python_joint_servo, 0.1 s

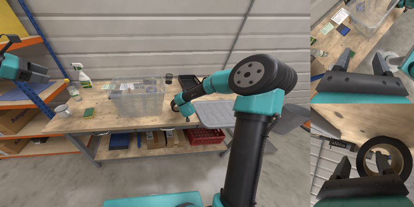R joints -5 31 114 51 -38 -81, 652 -278 970, 81 -24 -54, -2 90 -43, 66. L joints 14 1 82 26 71 95, 507 440 1314, 51 -55 -66, -82 -54 -18, 60. Camera 54 -6 1510, 76 -6 -65, -8 -100 0
right.servo_j([-0.091, 0.546, 1.988, 0.892, -0.665, -1.417])
right.gripper.move(0.066)
left.servo_j([0.253, 0.026, 1.435, 0.449, 1.232, 1.665])
left.gripper.move(0.060)

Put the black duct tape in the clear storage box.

right.servo_j([-0.090, 0.544, 1.991, 0.882, -0.659, -1.413])
right.gripper.move(0.026)
